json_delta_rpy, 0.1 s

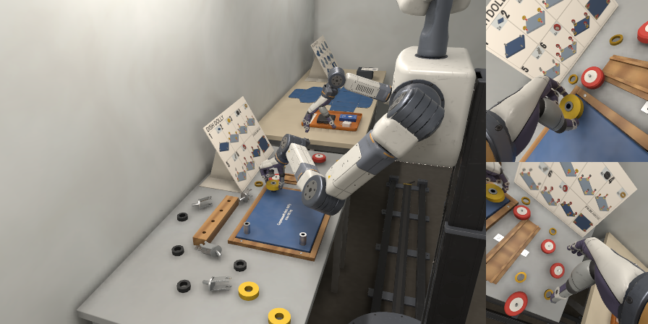R 428 -425 186, -24 0 -97, 97 2 -24, 96, tips 15 -12 123, 21 106 124, 4 106 125, -13 107 122, -28 104 102. L 538 -128 56, 1 0 -100, -93 38 -1, 35, tips 15 -12 125, 15 -79 125, 6 -46 63, -10 -43 56, -22 -42 51. Base. Camera 78 1219 847, 36 -82 -44, -92 -38 -4

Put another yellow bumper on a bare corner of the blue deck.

{"left": {"position": {"x": 0.0, "y": 0.1, "z": -2.6}, "grip": 0.21}}
